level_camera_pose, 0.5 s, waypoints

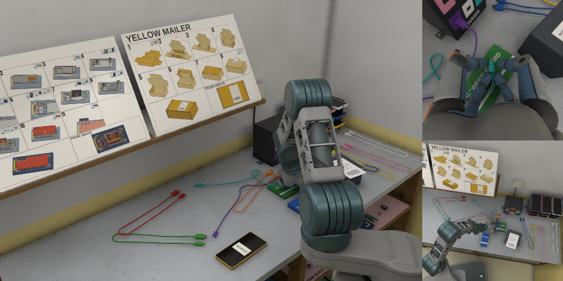R 289 822 1245, 22 71 66, 52 49 -70, 28, tips 0 -31 158, 28 0 158, 0 16 156, -16 0 157. Base. Camera 854, -1 47 88, 100 1 0
R572705561522571566552549430028t500500500i500500500m500500500r500500500 B500500500

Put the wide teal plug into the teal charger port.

R572706561522572566552549430033t500501500i490500501m500505504r493500503
